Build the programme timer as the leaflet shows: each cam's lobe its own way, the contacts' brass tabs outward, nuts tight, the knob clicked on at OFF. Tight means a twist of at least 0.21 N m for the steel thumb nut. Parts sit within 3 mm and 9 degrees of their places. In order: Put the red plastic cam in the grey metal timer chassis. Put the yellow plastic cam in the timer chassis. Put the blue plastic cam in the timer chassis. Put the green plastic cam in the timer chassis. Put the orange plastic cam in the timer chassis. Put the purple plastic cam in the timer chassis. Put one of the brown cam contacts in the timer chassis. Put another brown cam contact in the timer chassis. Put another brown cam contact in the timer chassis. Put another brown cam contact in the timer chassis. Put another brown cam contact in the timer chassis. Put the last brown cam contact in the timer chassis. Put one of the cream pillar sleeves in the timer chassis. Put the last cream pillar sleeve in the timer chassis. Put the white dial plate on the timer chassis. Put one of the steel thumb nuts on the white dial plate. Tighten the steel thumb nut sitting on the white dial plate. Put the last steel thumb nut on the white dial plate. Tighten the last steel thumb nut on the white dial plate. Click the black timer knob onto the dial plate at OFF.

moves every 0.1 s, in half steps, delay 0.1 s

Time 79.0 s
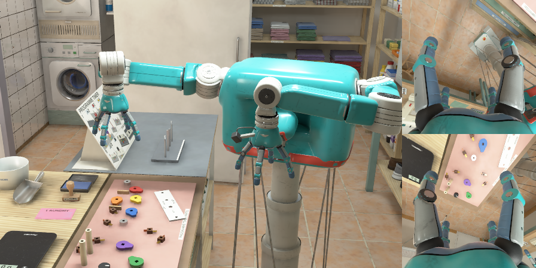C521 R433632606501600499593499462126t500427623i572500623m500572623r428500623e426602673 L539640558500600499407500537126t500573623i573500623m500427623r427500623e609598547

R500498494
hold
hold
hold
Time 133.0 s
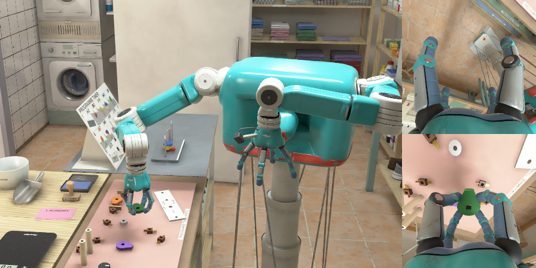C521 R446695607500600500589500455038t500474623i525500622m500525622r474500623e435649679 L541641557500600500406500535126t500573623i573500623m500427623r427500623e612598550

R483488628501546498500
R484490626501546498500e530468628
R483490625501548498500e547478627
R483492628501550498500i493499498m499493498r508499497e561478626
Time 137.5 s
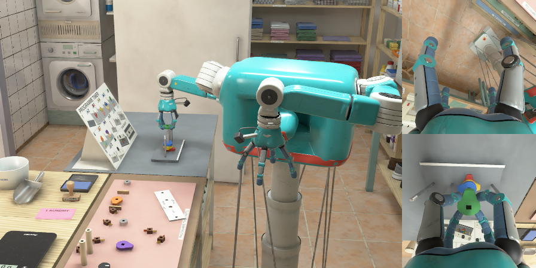C521 R461690780500600500425500434038t500474623i526500623m500526623r474500623e526645750 L541641557500600500406500535126t500573623i573500623m500427623r427500623e612598550

R500506500i493498498m499493498r509498497
R500510500i493498498m499493498r509498497
R500522500i493498498m499493498r509498497
R500538500i493498498m499493498r509498497
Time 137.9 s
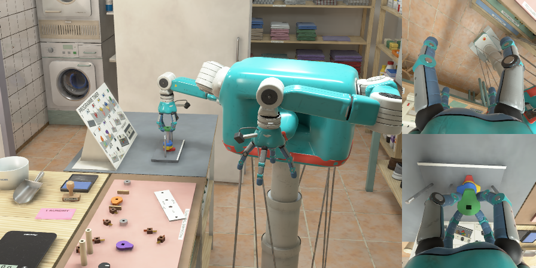C521 R461693780500600500425500434038t500474623i526500623m500526623r474500623e527646749 L541641557500600500406500535126t500573623i573500623m500427623r427500623e612598550

R500548500i493498498m499493498r509498497e491538479
R500552500i493498498m499493498r509498497e488546474
R500544500i493498498m499493498r509498497e493532481
R500528500i493498498m499493498r509498497
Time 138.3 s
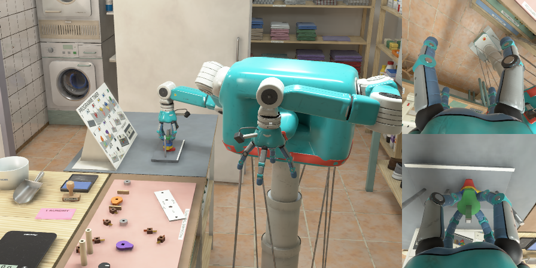C521 R461704780500600499425500434038t500474623i526500623m500525623r474500623e525653746 L541641557500600500406500535126t500573623i573500623m500427623r427500623e612598550

R500512500i493498498m499493498r509498497
Ri493498498m499493498r509498497
Ri493498498m499493498r509498497
Ri493498498m499493498r509498497
Rt500505498i495498498m499495498r507498497
Rt500502499i498499499m500498499r503499499
Rt500499500i501500500m500501500r499500500
Rt500498500i502500500m500502500r498500500
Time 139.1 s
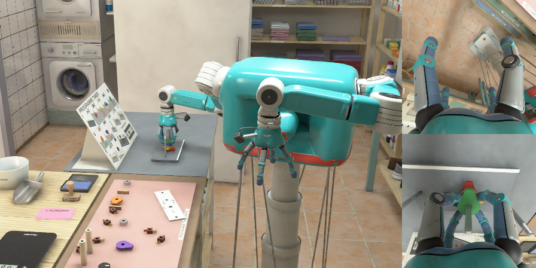C521 R461707780500600500425500434039t500474623i526500623m500526623r474500623e525655744 L541641557500600500406500535126t500573623i573500623m500427623r427500623e612598550

Rt500497500i503500500m500503500r497500500
Rt500496500i504500500m500504500r496500500
Rt500495500i506500500m500506500r495500500
hold
Rt500497500
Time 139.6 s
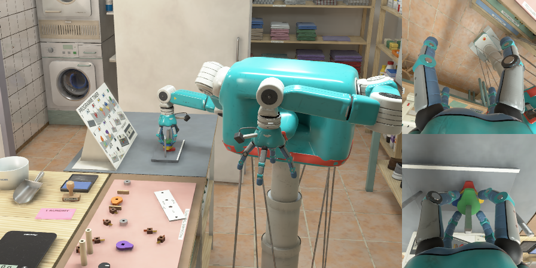C521 R461707780500600500425500434048t500469623i530500623m500530623r469500623e525655744 L541641557500600500406500535126t500573623i573500623m500427623r427500623e612598550

hold
R502494501r499500500
R502472501
R500442500
R498412493500498500500
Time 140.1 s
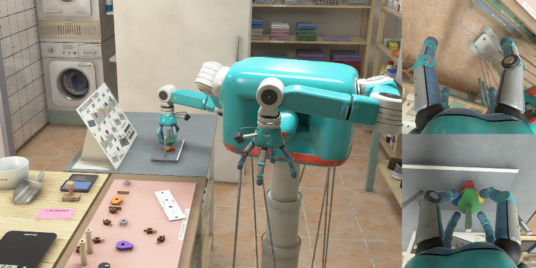C521 R461705780500600500425500434054t500466623i534500623m500533623r467500623e525654745 L541641557500600500406500535126t500573623i573500623m500427623r427500623e612598550

R494398482500494500500t500498500i502500500m500502500r498500500
R482422445500484500500e499484510
R468462405500474500500e490510497
R460490384498466499500e481524492
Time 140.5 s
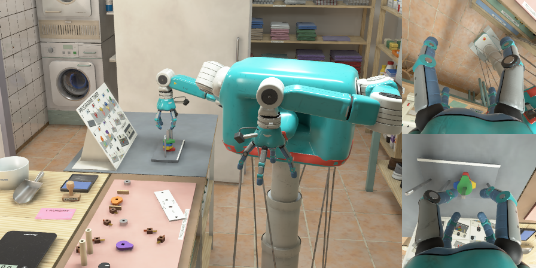C521 R459686774500600500429500429056t500465623i535500623m500534623r466500623e526648749 L542641558500600500406500535126t500573623i573500623m500427623r427500623e612598550

R460500381498462499500
R460506381499460502500
R460508381499456502500
R460508381498454499500
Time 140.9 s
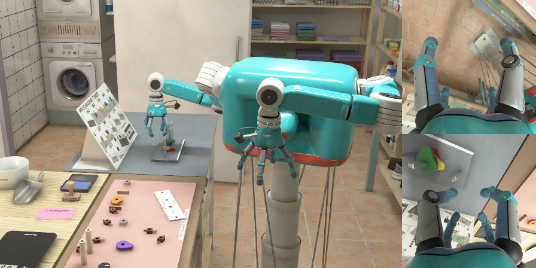C521 R451686748500600501451500413057t500464623i535500623m500535623r465500623e520653747 L541641557500600500406500535126t500573623i573500623m500427623r427500623e612598550

R460508381498452499500e438504505
R461508382499452502500e430496505
R461508382499450502500e418486509
R461508382498450499500e405488500
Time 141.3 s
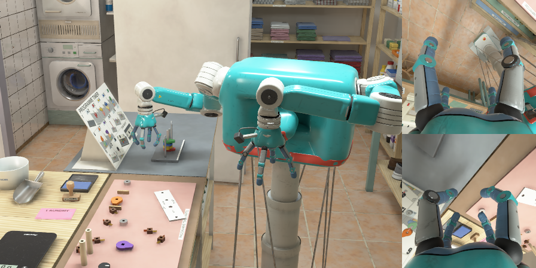C521 R442689722500600501485501401057t500464623i535500623m500535623r465500623e507655747 L541641557500600500406500535126t500573623i573500623m500427623r427500623e612598550

R460508384498452499500e393480493
R460508384497452500500e389484482
R461508382499454502500e383478471
R461510382500456500500e383482455
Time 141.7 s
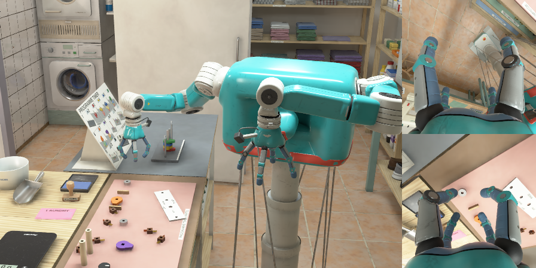C521 R433691696500600500522500403057t500464623i535500623m500535623r465500623e484651745 L541641557500600500406500535126t500573623i573500623m500427623r427500623e612598550

R461516385500458500500e385476444
R463530392497462500500e403486438
R466542405497468500500
R477548435499476502500
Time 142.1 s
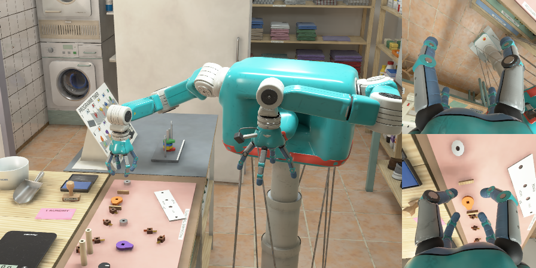C521 R424696671500600501552500414057t500464623i535500623m500535623r465500623e460647734 L541641557500600500406500535126t500573623i573500623m500427623r427500623e612598550

R489548467500484500500
R498532487500492500500
R500512497
hold
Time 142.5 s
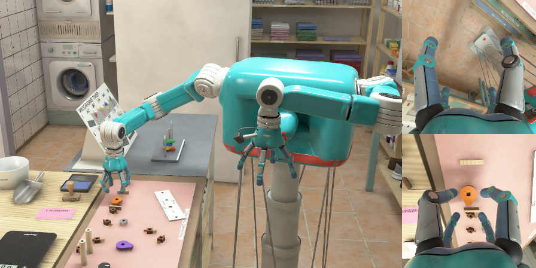C521 R421706661500600501563500422057t500464623i535500623m500535623r465500623e454650725 L541641557500600500406500535126t500573623i573500623m500427623r427500623e612598550

R502498501
hold
hold
hold
R499526504497498500500
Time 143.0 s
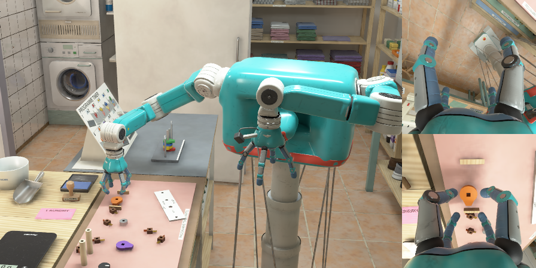C521 R421707661500600501563500422057t500464623i535500623m500535623r465500623e454651725 L541641557500600500406500535126t500573623i573500623m500427623r427500623e612598550

R499552507
R500550506
R500536500
R500518500
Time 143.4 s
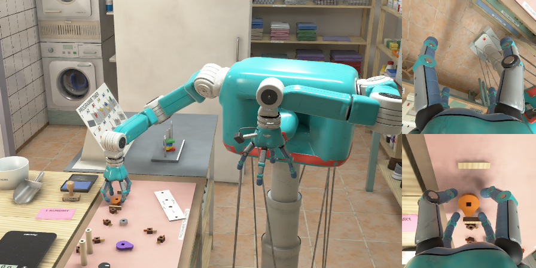C521 R420716662500600499563500423057t500464623i535500623m500535623r465500623e456654725 L541641557500600500406500535126t500573623i573500623m500427623r427500623e612598550

R502504501t500503500i496500500m500496500r504500500
Rt500511500i489500500m500489500r511500500
Rt500503499i495500499m500495499r504500499
Rt500506498i490500497m500490497r510500497
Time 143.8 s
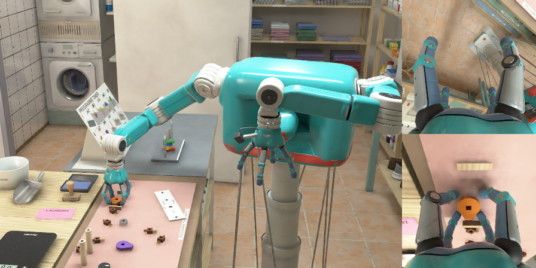C521 R421718662500600499563500423046t500470623i530500623m500530623r470500623e457655724 L541641557500600500406500535126t500573623i573500623m500427623r427500623e612598550

Rt500507498i489500497m500489497r510500497
Rt500507499
hold
Rr508500498
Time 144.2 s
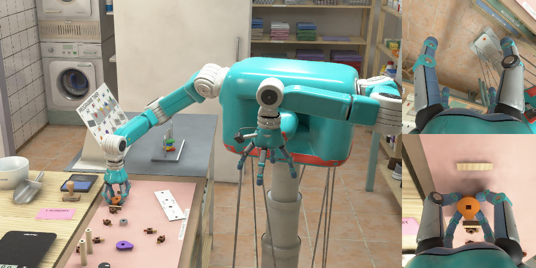C521 R420718662500600499563500423038t500473622i525500622m500525622r474500622e457655724 L541641557500600500406500535126t500573623i573500623m500427623r427500623e612598550

R500498500
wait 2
R500494500
R500492500
R500486500
R500478503
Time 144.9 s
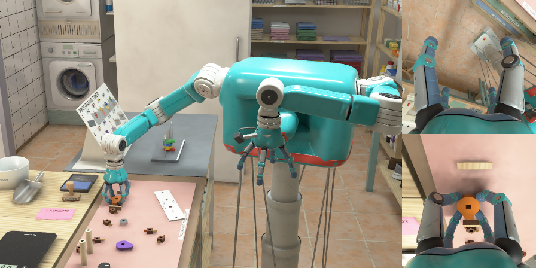C521 R420718662500600500563500423038t500473622i525500622m500525622r474500622e456655724 L541641557500600500406500535126t500573623i573500623m500427623r427500623e612598550

R502460507500504500500
R505440512500508500500
R513420537500518500500
R523410565501530498500
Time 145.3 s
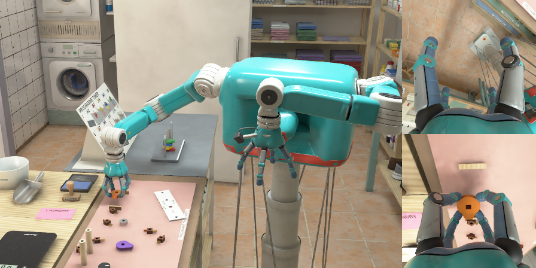C521 R421710663500600499561500421038t500473622i525500622m500525622r474500622e456652727 L541641557500600500406500535126t500573623i573500623m500427623r427500623e612598550

R533420591501538498500
R537438608500544500500
R542458617500548500500
R544470621500552497500
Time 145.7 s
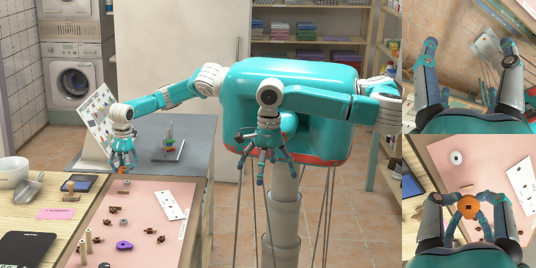C521 R427693681499600500537500407038t500473622i525500622m500525622r474500622e468644741 L541641557500600500406500535126t500573623i573500623m500427623r427500623e612598550

R542480623501554498500
R541486624500554500500e623504532
R541490624500556500500e625516514
R542494626500556500500e613520500
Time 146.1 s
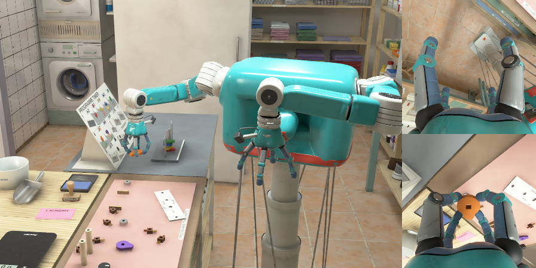C521 R435689705500600500503500400038t500473622i525500622m500525622r474500622e493642753 L541641557500600500406500535126t500573623i573500623m500427623r427500623e612598550

R542494626501554498500e599518492
R544494624501554498500e585504493
R541492624503552500500e569506488
R542492626503548500500e556508484
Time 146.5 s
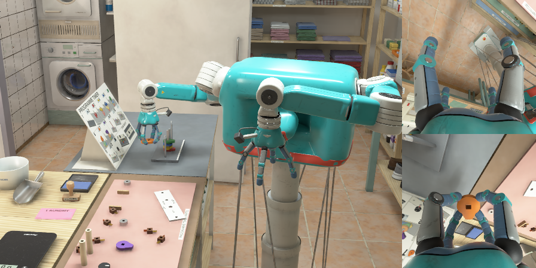C521 R446688735500600499457499410038t500473622i525500622m500525622r474500622e516645752 L541641557500600500406500535126t500573623i573500623m500427623r427500623e612598550

R544494624500544500500e543496492
R541492624501540498500e533488499
R537492613503532500500e514500496
R533496597503522500500e508502497
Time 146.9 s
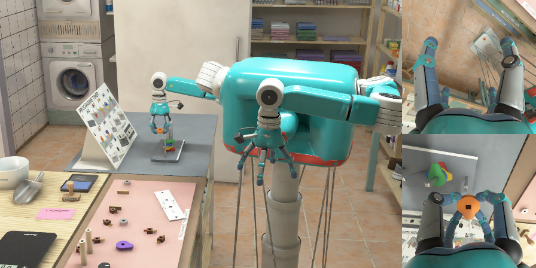C521 R455687763500600499429499429038t500473622i525500622m500525622r474500622e526645750 L541641557500600500406500535126t500573623i573500623m500427623r427500623e612598550

R524504570500510500500
R515506547
R507504522
R503502505
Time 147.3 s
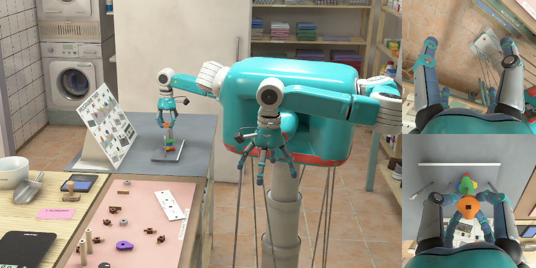C521 R461688779500600499423499437038t500473622i525500622m500525622r474500622e527644750 L541641558500600500406500535126t500573623i573500623m500427623r427500623e612598550

hold
R498500499
hold
hold
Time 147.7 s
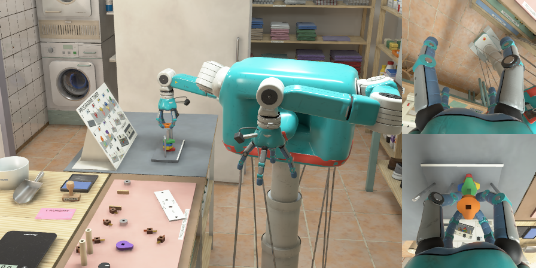C521 R461688780500600500423500436038t500473622i525500622m500525622r474500622e527644750 L541641557500600500406500535126t500573623i573500623m500427623r427500623e612598550

Ri493501498m499493498
Ri493501498m499493498
Ri493501498m499493498
Rm499493497r508501497
R500498500500502500500m499493497r508501497
R500502500500504500500m499493497r508501497
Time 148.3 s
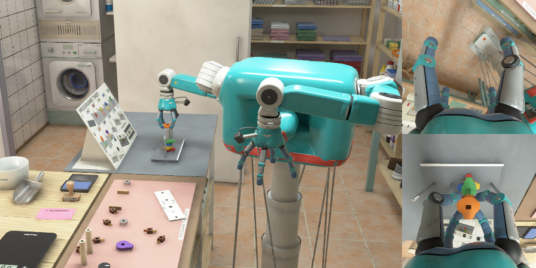C521 R461689780500600500423500436038t500473622i525500622m500525622r474500622e527644750 L541641557500600500406500535126t500573623i573500623m500427623r427500623e612598550

R500508500500506500500i493501498m498493498r508501498
R500508500i493501498m498493498r508501498
R500506500i493501498m498493498r508501498
R500506500i493501497m498493497r509501497
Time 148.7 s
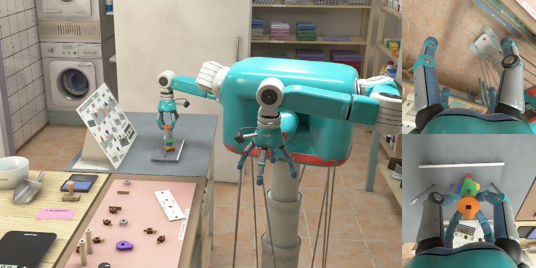C521 R461690780500600500421500439038t500473622i525500622m500525622r474500622e527645750 L541641557500600500406500535126t500573623i573500623m500427623r427500623e612598550

R501512498i494501497m498493497r509501497
R501532498i494501498m498493498r509501497
R500550500i494501498m498493498r509501497e493536481
R499548502i494501498m498493498r509501497e487546476
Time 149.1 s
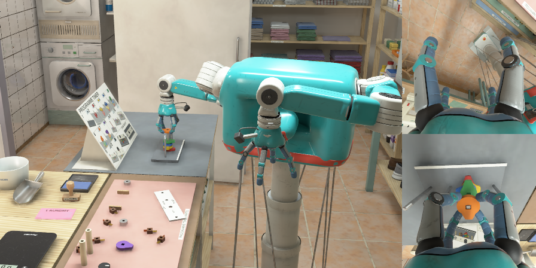C521 R461696779500600500421500439038t500473622i525500622m500525622r474500622e527647749 L541641557500600500406500535126t500573623i573500623m500427623r427500623e612598550

R500536500i494501498m498493498r509501497
R500518500i494501498m498493498r509501497
R500504500i494501498m498493498r509501497
Ri494501498m498493497r509501497
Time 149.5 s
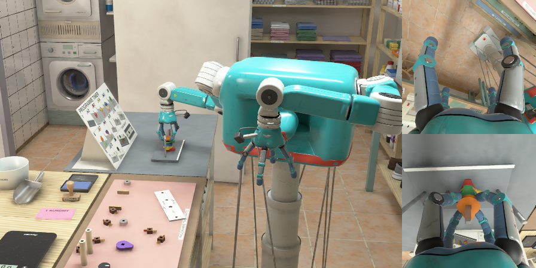C521 R461703779500600499421500439038t500473622i525500622m500525622r474500622e525653745 L541641557500600500406500535126t500573623i573500623m500427623r427500623e612598550

Ri494501498m498493497r509501497
Rt500503499i495501499m499495498r507501498
Rt500501500i498500500m500498500r502500500
Rt500499500i501500500m500501500r499500500
Rt500498500i502500500m500502500r498500500
R500498500t500497500i503500500m500503500r497500500
Rt500496500i504500500m500504500r496500500
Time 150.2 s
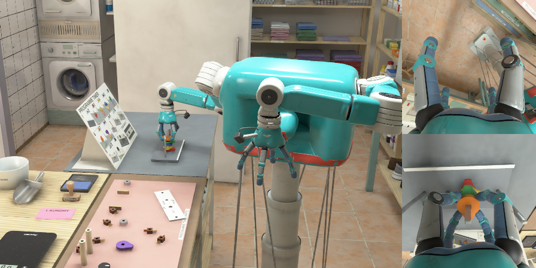C521 R461703779500600500421500439041t500472623i526500622m500526622r472500623e525653745 L541641557500600500406500535126t500573623i573500623m500427623r427500623e612598550

Ri504500500m500505500
Rt500497500i504500500m500505500r497500500
Ri503500500r497500500
Ri503500501m500502501
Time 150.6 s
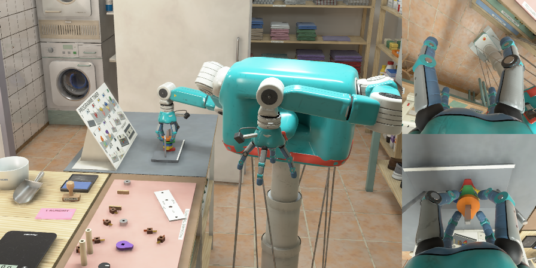C521 R461703779500600500421500439050t500468623i531500622m500531622r469500623e525653745 L541641557500600500406500535126t500573623i573500623m500427623r427500623e612598550

R500492500m500501501
R500466500m500501501
R500438497
R495418478500498500500
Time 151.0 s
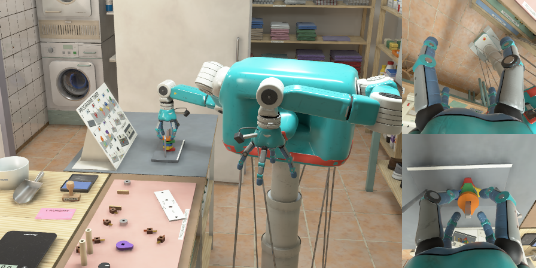C521 R461699779500600500421500439053t500467623i533500623m500533623r467500623e525652746 L541641558500600500406500535126t500573623i573500623m500427623r427500623e612598550

R491416453500492500500t500498501i502500500m500502500r498500501
R482446416500486500500e500504497
R474480386500482500500r499500500
R472500373498480499500
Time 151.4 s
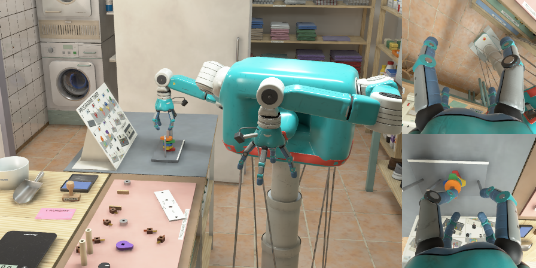C521 R458685766500600500426500433056t500465623i535500623m500535623r465500624e526649748 L542641558500600500406500535126t500573623i573500623m500427623r427500623e612598550

R470508372498476499500
R469510373499474502500
R469508376499474502500e458524493
R470506375497472500500e446512501
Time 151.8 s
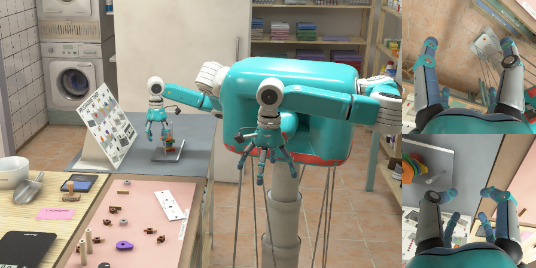C521 R451688738500600501439500421057t500465624i535500623m500535623r465500623e521656744 L541641557500600500406500535126t500573623i573500623m500427623r427500623e612598550

R470506375498470499500e434502507
R472508373498470499500e421502503
R472508373497470500500e409502499
R476506374497468500500e400500491
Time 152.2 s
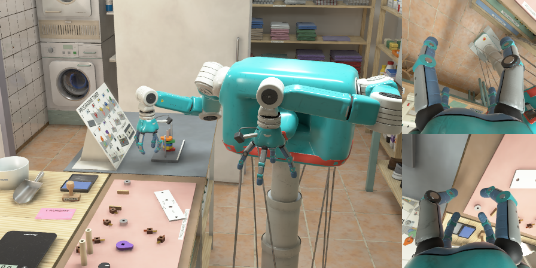C521 R445690710500600500458501409057t500465624i535500623m500535623r465500623e507658745 L541641557500600500406500535126t500573623i573500623m500427623r427500623e612598550

R479506374500468500500e388492486
R482506374500468500500e380488474
R483506375497468500500e380490458
R487506373497468500500e387504435
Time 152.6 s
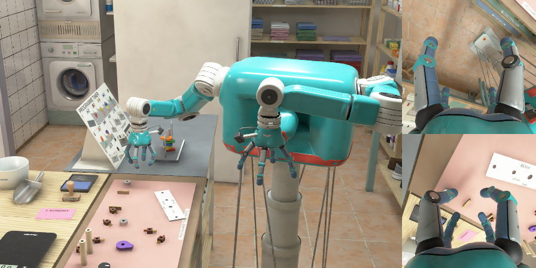C521 R440692682500600501481501402057t500465624i535500623m500535623r465500623e482656741 L541641557500600500406500535126t500573623i573500623m500427623r427500623e612598550

R489506372498468499500e396516416
R490506373498468499500
R493506373499470502500
R496506373499470502500
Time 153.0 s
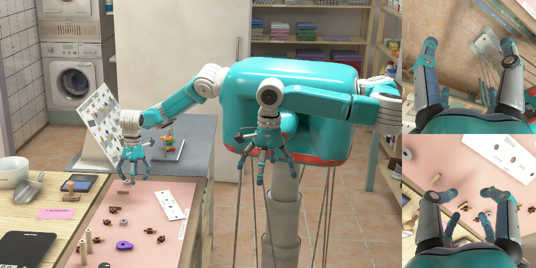C521 R437694654500600500505500400057t500465624i535500623m500535623r465500623e459658724 L541641557500600500406500535126t500573623i573500623m500427623r427500623e612598550

R499506372500470500500
R497506371498472499500
R497506371497474500500
R497506371497474500500
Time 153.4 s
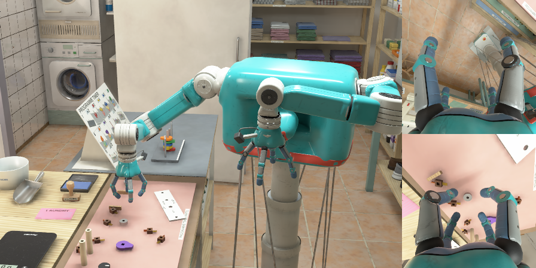C521 R437696625500600501527501404057t500465624i535500623m500535623r465500623e446661698 L541641557500600500406500535126t500573623i573500623m500427623r427500623e612598550

R496508373499474502500
R496514375499478502500
R497520384499482502500
R498530416499484502500
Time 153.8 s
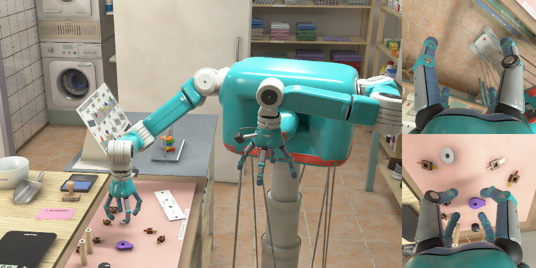C521 R436700598500600501543501410057t500465624i535500623m500535623r465500623e443661671 L541641557500600500406500535126t500573623i573500623m500427623r427500623e612598550

R498536451497490500500
R498524480498496499500
R500508497
hold
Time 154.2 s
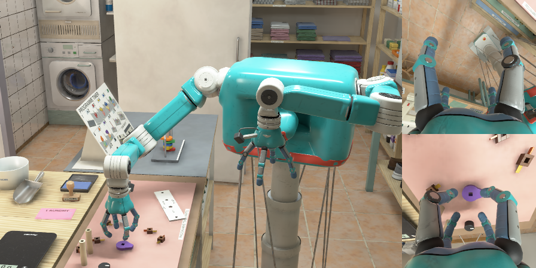C521 R435706588500600501549500413057t500465624i535500623m500535623r465500623e445661659 L541641557500600500406500535126t500573623i573500623m500427623r427500623e612598550

hold
hold
R502498501
hold
hold
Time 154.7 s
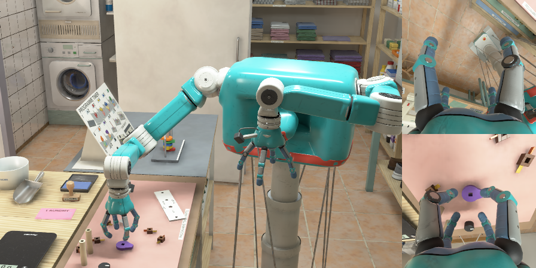C521 R435707588500600500549500413057t500465624i535500623m500535623r465500623e445661659 L541641557500600500406500535126t500573623i573500623m500427623r427500623e612598550

hold
R505524504499500502500
R507552504
R507554504
R502536501
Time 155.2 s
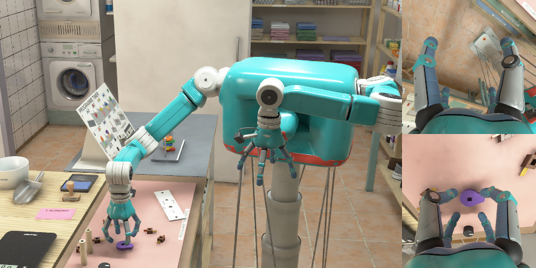C521 R436713588500600500549500413057t500465624i535500623m500535623r465500623e447663660 L541641557500600500406500535126t500573623i573500623m500427623r427500623e612598550

R502518501
R500504503t500505500i495500500m500495500r504500500
Rt500506500i489500500m500489500r510500500
Rt500506500r510500500
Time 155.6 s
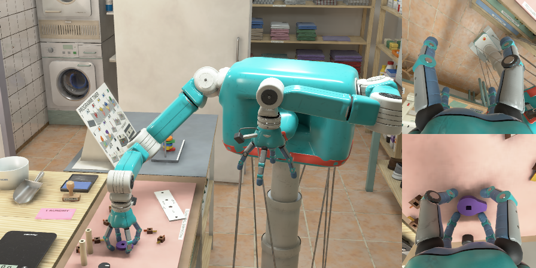C521 R437718588500600500549500413056t500466624i535500623m500535623r466500623e448665660 L541641557500600500406500535126t500573623i573500623m500427623r427500623e612598550

Rt500506500i495500500m500494500r505500500
Rt500502500
Rt500505498i494500498m500494497r505500498
Rt500507497i489500496m500489496r510500496
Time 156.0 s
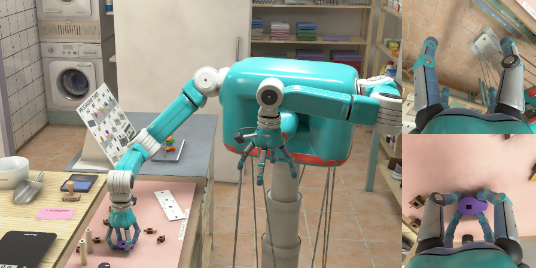C521 R437718588500600500549500413040t500473624i528500623m500526624r473500623e448665660 L541641557500600500406500535126t500573623i573500623m500427623r427500623e612598550

hold
Ri491500497
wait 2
R500494500
R500490500
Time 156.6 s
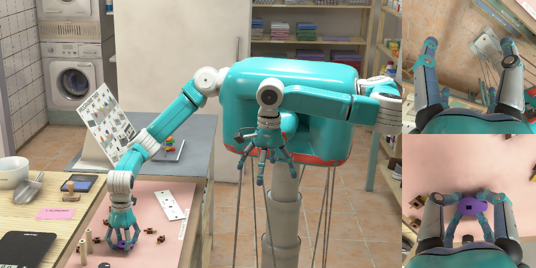C521 R436719588500600500549500413038t500474623i526500622m500525623r475500622e448665660 L541641557500600500406500535126t500573623i573500623m500427623r427500623e612598550

R502484501
R500478503e502502501
R502460507500502500500
R503442518500504500500
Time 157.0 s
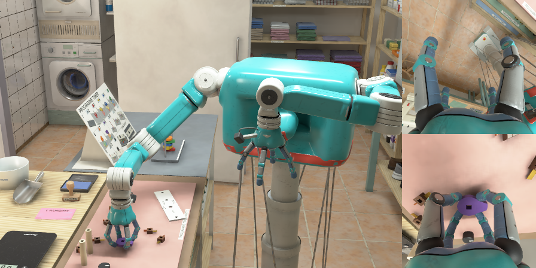C521 R436715588500600500549500413038t500474623i526500622m500525623r475500622e448664660 L541641557500600500406500535126t500573623i573500623m500427623r427500623e612598550

R501428548500510500500
R504426582500516500500
R506438607500520500500
R505456620501524498500
